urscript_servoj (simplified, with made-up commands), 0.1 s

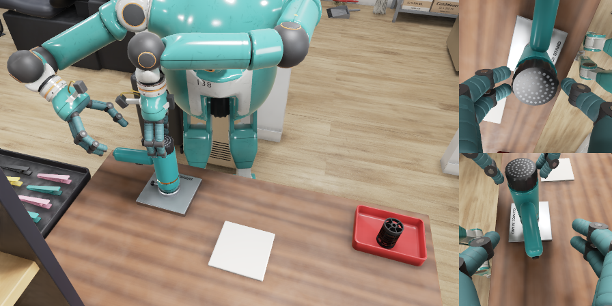R joints 21 65 12 117 106 -79 52, 409 -261 194, 24 72 -65, 95 -32 0, 85, tips 0 -52 145, 12 50 146, -12 51 146. L joints 110 13 -70 70 -85 95 -104, 429 -138 190, -1 0 -100, -100 8 1, 59, tips 0 39 145, 12 -37 146, -12 -37 146. Torso joints 467. Base. Camera 1079 7 763, -73 2 -69, 2 100 1
right: servoj([0.3609, 1.1308, 0.2020, 2.0377, 1.8550, -1.3854, 0.9035])
right: rq_move(82)
right: set_thumb([0.000, -0.052, 0.145])
right: set_index([0.012, 0.050, 0.146])
right: set_middle([-0.012, 0.051, 0.146])
left: servoj([1.9201, 0.2221, -1.2163, 1.2252, -1.4889, 1.6549, -1.8087])
left: rq_move(136)
left: set_thumb([0.000, 0.039, 0.145])
left: set_index([0.012, -0.037, 0.146])
left: set_middle([-0.012, -0.037, 0.146])
set_torso([0.467])
set_base([0.000, 0.000, 0.0000])

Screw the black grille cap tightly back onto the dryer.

right: rq_move(81)
right: set_index([0.012, 0.051, 0.146])
left: servoj([1.9297, 0.2225, -1.2302, 1.2234, -1.4789, 1.6493, -1.3315])
left: set_thumb([0.000, 0.038, 0.146])
set_base([0.000, 0.000, 0.0001])
